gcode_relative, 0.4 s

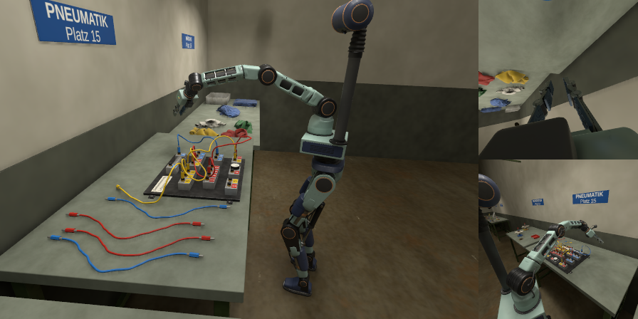R 799 232 1108, 64 -35 -68, 49 87 1, 28. Base. Camera -96 1486 1445, 35 -86 -38, -92 -39 4

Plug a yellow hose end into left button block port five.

G91 G1 X4.6 Y-0.3 Z0.2 A-0.9 B-0.4 C0.5 S27.8
